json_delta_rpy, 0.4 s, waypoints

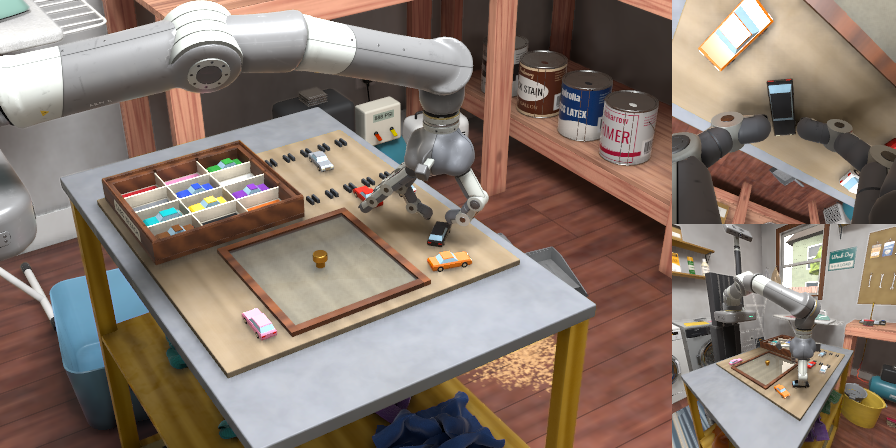R 811 -174 51, 0 0 -100, -54 84 0, 23, tips 0 -24 158, 30 125 157, 0 22 160, -30 125 157. Base. Camera -33 -1313 914, 42 74 -52, 86 -51 -4

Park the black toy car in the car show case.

{"arm": {"position": {"x": 0.0, "y": 0.9, "z": -16.8}, "rotation": {"roll": 0.0, "pitch": 0.1, "yaw": -0.5}, "grip": 0.16, "thumb": {"thumb_x": 0.0, "thumb_y": -0.1, "thumb_z": 0.2}, "index": {"index_x": 0.0, "index_y": 0.4, "index_z": -0.2}, "middle": {"middle_x": 0.0, "middle_y": 0.1, "middle_z": -0.1}, "ring": {"ring_x": 0.0, "ring_y": -0.3, "ring_z": 0.5}}, "base": {"forward": 0.2, "left": 0.0, "turn_left": 0.0}}
